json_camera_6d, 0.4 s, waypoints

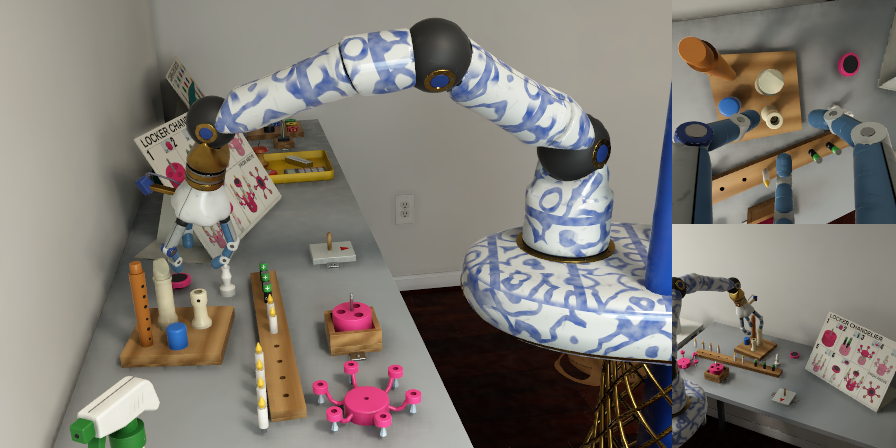R -231 51 1177, -22 78 58, 57 -38 73, 56, tips 0 -36 146, 31 18 147, -31 18 147. Camera 623, -3 -93 -37
{"arm": {"position": [-0.231, 0.051, 1.177], "rotation": [-0.790, -0.492, 0.367, 0.574, -0.380, 0.725], "gripper": 0.056, "thumb": [0.000, -0.036, 0.146], "index": [0.031, 0.018, 0.147], "middle": [-0.031, 0.018, 0.147]}}

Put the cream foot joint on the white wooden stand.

{"arm": {"position": [-0.231, 0.077, 1.188], "rotation": [-0.748, -0.529, 0.400, 0.640, -0.416, 0.646], "gripper": 0.056, "thumb": [0.000, -0.035, 0.146], "index": [0.031, 0.018, 0.147], "middle": [-0.031, 0.018, 0.147]}}
